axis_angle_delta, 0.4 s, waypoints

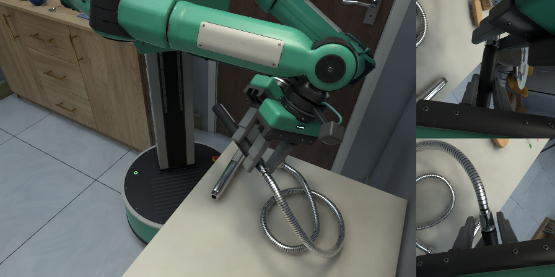R 694 56 186, 3 -43 -90, 8 -90 43, 38. L 623 48 185, 49 -71 -51, 2 -58 81, 23. Camera 1063 -138 605, -73 19 -66, 25 97 1

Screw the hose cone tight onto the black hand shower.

right position: 0.1 -0.3 -0.2; rotation: 0.99 0.15 0.03 38.8
left position: 0.0 -0.1 0.0; rotation: 0.08 -0.97 -0.23 0.2; gripper: 0.0
